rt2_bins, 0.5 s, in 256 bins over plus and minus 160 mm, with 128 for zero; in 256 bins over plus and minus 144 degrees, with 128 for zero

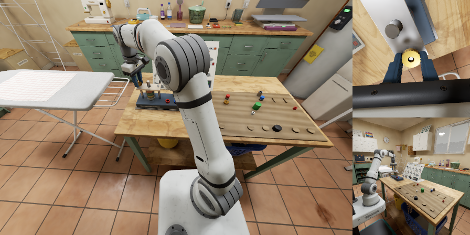R 564 326 148, 1 0 -100, -89 46 -1, 28. Base. Camera 1 147 527, 63 -3 -77, -5 -100 0

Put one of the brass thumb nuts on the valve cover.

0 128 128 129 128 128 75 254 128 128 128
